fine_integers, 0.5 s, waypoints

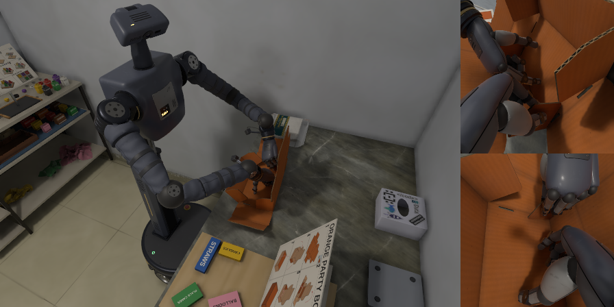R 523 55 921, 0 0 -100, 39 92 0, 51, tips 15 2 125, 15 92 125, 6 44 74, -10 40 66, -21 39 60. L 534 170 946, 42 13 -90, -13 99 9, 0, tips 16 -41 124, 16 -53 126, 7 -45 63, -10 -42 56, -22 -42 51. Base. Camera 794 -743 1875, -35 66 -67, 89 45 -3
52334,5547,92136,6225,30766,45,5075,1508,228,12483,1473,9217,12530,626,4391,7447,-952,3983,6565,-2141,3859,5957,53437,16987,94645,-1523,26960,1578,0,1618,-4138,12378,1638,-5270,12589,662,-4500,6286,-1009,-4225,5616,-2201,-4197,5061,0,0,0

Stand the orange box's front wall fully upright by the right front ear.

52065,5486,97137,5573,30883,10,2236,1516,2097,12432,1475,6940,12535,627,4392,7457,-957,4030,6518,-2122,3861,5965,53680,17357,93272,-1503,27142,1728,27,1993,-7242,10700,2346,-1824,10619,663,-4502,6277,-1058,-4174,5681,-2165,-4200,5047,-3,0,0
